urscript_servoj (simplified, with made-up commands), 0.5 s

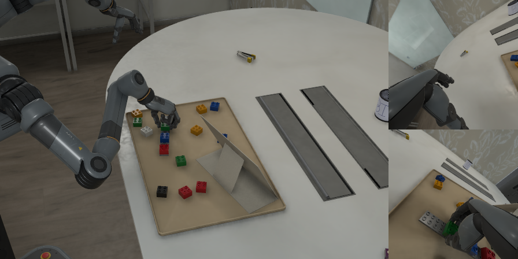R joints 6 55 -13 126 21 -99 78, 508 -372 1093, 1 1 -100, 68 -74 0, 25, tips 16 26 123, 25 67 125, 6 68 124, -14 42 57. L joints 99 32 -62 73 -114 89 -120, 601 -83 1312, 0 0 -100, -100 0 0, 96, tips 17 13 122, 29 -106 123, 6 -107 125, -18 -107 121. Torso joints 800. Camera -498 -1458 2225, 57 54 -62, 68 -73 0
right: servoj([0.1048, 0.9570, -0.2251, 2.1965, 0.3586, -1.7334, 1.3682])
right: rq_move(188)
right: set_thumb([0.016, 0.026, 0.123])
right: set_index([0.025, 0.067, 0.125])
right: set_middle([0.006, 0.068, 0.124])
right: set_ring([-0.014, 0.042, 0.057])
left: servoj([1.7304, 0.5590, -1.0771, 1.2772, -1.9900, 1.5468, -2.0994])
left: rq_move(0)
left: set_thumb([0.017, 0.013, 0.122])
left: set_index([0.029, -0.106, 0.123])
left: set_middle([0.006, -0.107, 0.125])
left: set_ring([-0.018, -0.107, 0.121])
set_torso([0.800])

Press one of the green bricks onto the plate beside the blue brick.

right: servoj([0.0991, 0.9536, -0.2338, 2.1867, 0.3493, -1.7194, 1.3701])
right: rq_move(228)
right: set_thumb([0.023, 0.062, 0.108])
right: set_index([0.023, 0.048, 0.118])
right: set_middle([0.006, 0.050, 0.117])
right: set_ring([-0.014, 0.043, 0.057])
left: servoj([1.7306, 0.5561, -1.0777, 1.2717, -1.9905, 1.5455, -2.1019])
